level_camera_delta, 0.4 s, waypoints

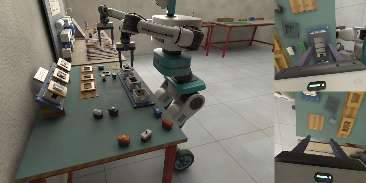R -257 320 1389, 0 100 0, -96 0 -28, 88. L -82 418 1138, 0 100 -1, 96 0 28, 71. Base. Camera 508, 0 49 87, 100 1 0

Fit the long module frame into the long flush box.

R500500500 L500503500500500500490 B500500500
